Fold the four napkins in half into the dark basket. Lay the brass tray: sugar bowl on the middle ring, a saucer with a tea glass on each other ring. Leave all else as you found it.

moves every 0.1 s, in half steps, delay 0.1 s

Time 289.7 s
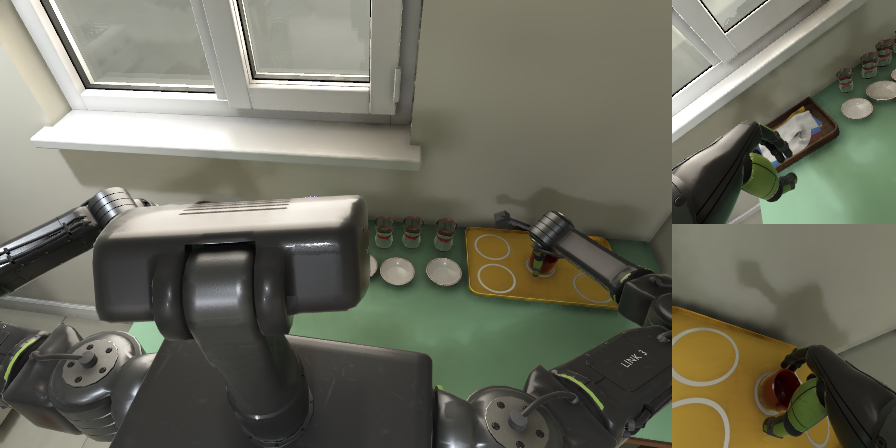C545 R614693408510599499562495578075t515501624i524592625m506592625r490541565l478540558e605623317 L420658398512599500476503403021t515471624i523435626m507435625r490460566l479461560e350613323

R497456497r500499501
R497446497l500499501
R497450497
R497468497
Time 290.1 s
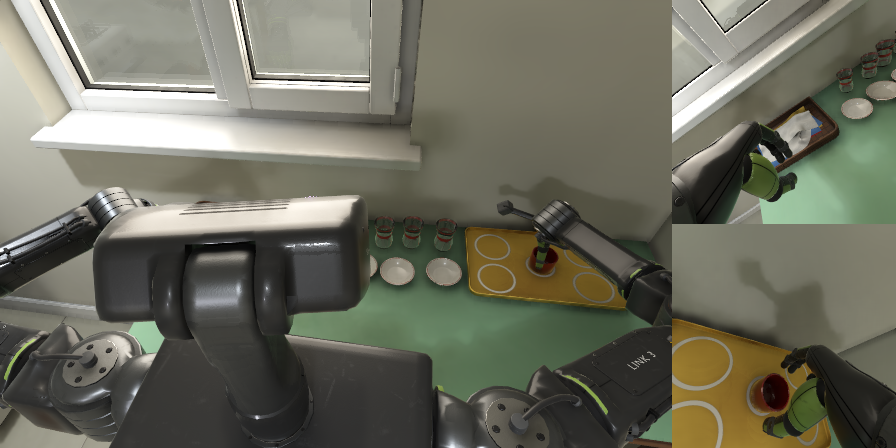C545 R613685408510599499562494578075t515501624i524592625m506592625r490540566l479539559e606621316 L420658398512599500476503403021t515471624i523435626m507435625r490460566l479461560e350613323

hold
hold
hold
R488496495500502503500t500489499i500511500m500512500
R474492490502502504500t500488499m500513500
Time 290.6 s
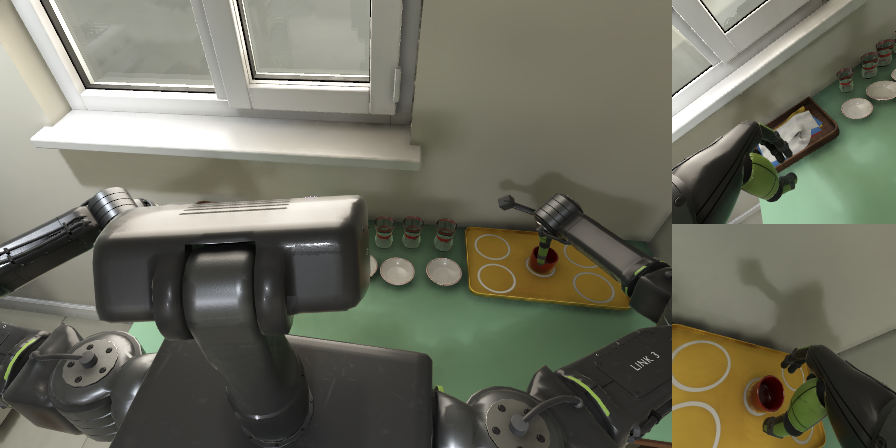C545 R613682408510599499562495578075t515501624i524592625m506592625r490540566l479539560e607619315 L420658398512599500476503403021t515471624i523435626m507435625r490460566l479461560e350613323

R459488486502502504500t500490499
R449488485503504505500i500504500
R439490484505504507500
R434494484505504507500
